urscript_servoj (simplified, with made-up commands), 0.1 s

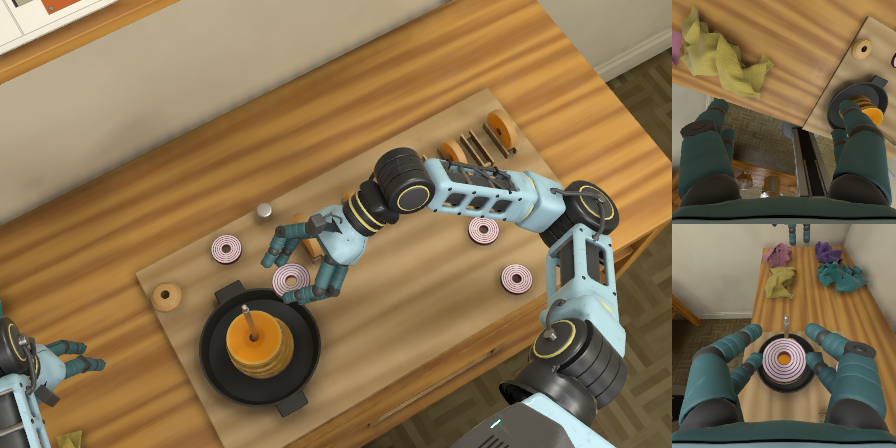R joints 34 57 -18 125 98 -67 69, 453 -119 299, 30 79 -54, 93 -37 -1, 44, tips 19 -30 131, 19 30 131, -19 33 131, -19 -32 131. L joints 108 25 -98 54 -77 99 -61, 596 203 293, 0 0 -100, 0 -100 0, 112, tips 19 66 131, 19 -66 131, -19 -66 131, -19 66 131. Torso joints 733. Base. Camera 145 127 1408, 25 -29 -92, -78 -62 -2
right: servoj([0.5889, 1.0014, -0.3133, 2.1774, 1.7126, -1.1652, 1.2087])
right: rq_move(155)
right: set_thumb([0.019, -0.030, 0.131])
right: set_index([0.019, 0.030, 0.131])
right: set_middle([-0.019, 0.033, 0.131])
right: set_ring([-0.019, -0.032, 0.131])
left: servoj([1.8873, 0.4301, -1.7111, 0.9399, -1.3363, 1.7341, -1.0599])
left: rq_move(0)
left: set_thumb([0.019, 0.066, 0.131])
left: set_index([0.019, -0.066, 0.131])
left: set_middle([-0.019, -0.066, 0.131])
left: set_ring([-0.019, 0.066, 0.131])
set_torso([0.733])
set_base([0.000, 0.000, 0.0000])

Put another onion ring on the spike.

right: servoj([0.8127, 0.8156, -0.5161, 2.0920, 1.5540, -1.1899, 1.3273])
right: set_middle([-0.019, 0.019, 0.129])
right: set_ring([-0.019, -0.020, 0.128])
left: servoj([1.8882, 0.4310, -1.7103, 0.9409, -1.3350, 1.7359, -1.0595])
set_base([0.000, 0.000, 0.0004])
